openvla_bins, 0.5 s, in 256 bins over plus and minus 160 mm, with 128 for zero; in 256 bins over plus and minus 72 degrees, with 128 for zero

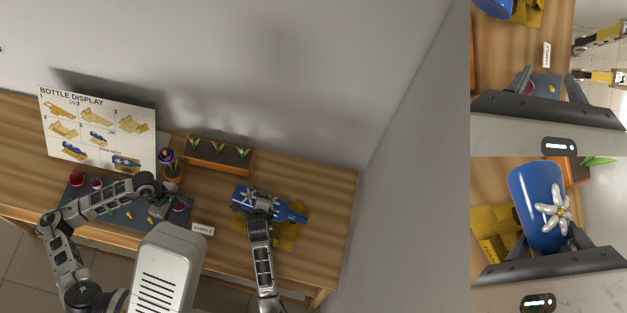R 81 154 1678, 7 -31 95, 27 -91 -31, 74. L -170 186 1606, 45 51 73, -39 85 -35, 67. Camera 1673, -4 -39 -92

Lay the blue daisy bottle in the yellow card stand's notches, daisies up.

128 133 141 128 128 128 140 128 128 128 128 128 128 155
